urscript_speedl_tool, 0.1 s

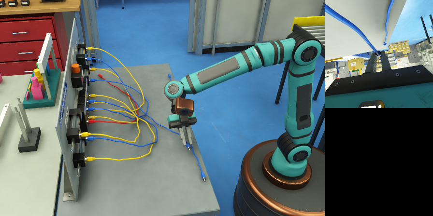R 100 880 918, 20 57 -79, 97 -1 25, 14. Camera 1803, 0 61 79, 100 0 0

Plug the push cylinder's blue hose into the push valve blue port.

speedl(in_tool([-0.015, -0.097, -0.154, 0.59, 0.01, 0.39]), a=5)
rq_move(255)
